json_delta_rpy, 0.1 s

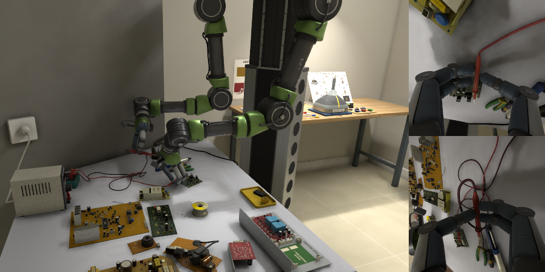R 427 -284 82, 49 33 -81, -33 -79 -52, 3, tips 0 -9 127, 12 10 130, -12 10 130. L 398 -111 9, -18 2 -98, -8 -100 0, 10, tips 0 14 129, 12 -14 131, -12 -14 131. Base. Camera 1146 644 543, -73 -60 -31, -64 77 2

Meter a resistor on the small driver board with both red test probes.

{"right": {"grip": 0.00}, "left": {"position": {"x": 0.0, "y": -0.1, "z": -1.1}, "rotation": {"roll": -0.2, "pitch": -0.5, "yaw": 0.0}, "grip": 0.09}}
